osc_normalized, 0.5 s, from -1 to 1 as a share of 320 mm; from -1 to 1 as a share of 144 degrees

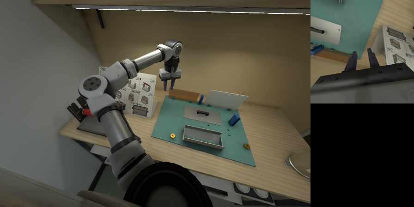R 754 63 218, -1 0 -100, -47 88 1, 31. Base. Head 14 46. Camera 248 20 605, 67 17 -72, 24 -97 0

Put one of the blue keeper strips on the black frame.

[0.203, -0.370, -0.009, 0.000, -0.002, -0.138, 0.43, 0.000, 0.000, 0.000, 0.000, 0.000]
